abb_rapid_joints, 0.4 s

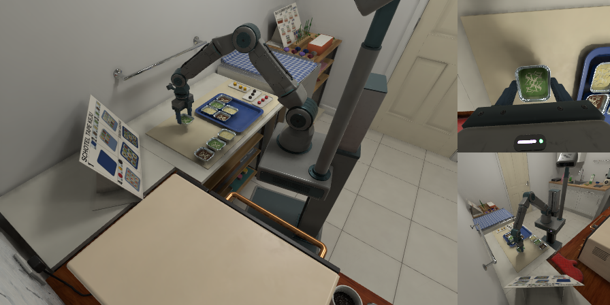R joints 6 41 14 91 -13 49 25, 620 38 81, 0 0 -100, -20 -98 1, 69. Torso joints 498. Base. Camera 27 967 872, 25 -68 -69, -93 -38 3
MoveAbsJ [5.7,41.5,13.9,91.4,-12.5,48.7,24.9], vmax, fine, tool0;
g_MoveTo 68.8;
Set_torso [498.2];
Set_base [0.0,0.0,0.0];

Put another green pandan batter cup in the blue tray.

MoveAbsJ [16.9,34.0,13.6,103.6,-11.3,43.8,14.9], vmax, fine, tool0;
g_MoveTo 65.9;
Set_base [-0.1,0.0,0.0];
